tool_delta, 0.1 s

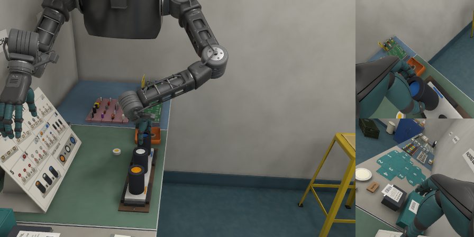R -404 463 775, 0 100 0, -3 0 -100, 96, tips 15 -12 123, 21 106 124, 4 106 125, -13 107 122. L -102 695 1091, -1 100 1, -23 0 -97, 49, tips 14 -14 124, 24 -78 126, 6 -77 125, -10 -43 56. Base. Camera 1626, 2 48 87, 100 -5 0

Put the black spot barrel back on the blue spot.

R501500500500500500500 L502499501500500545485t502482498i499510499m500509498r500500500
